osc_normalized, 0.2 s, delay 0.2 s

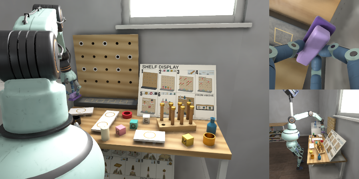R 620 238 90, 13 -12 -98, 18 98 -9, 20, tips 0 -25 146, 10 11 142, -10 11 142. Base. Camera -424 -311 502, 93 15 -33, 15 -99 -2

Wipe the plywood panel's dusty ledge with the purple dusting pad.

[0.044, 0.029, -0.019, 0.013, 0.006, 0.077, 0.91, 0.000, -0.009, 0.003, 0.007, 0.006, 0.000, -0.007, 0.007, 0.000, 0.000, 0.000, 0.000]
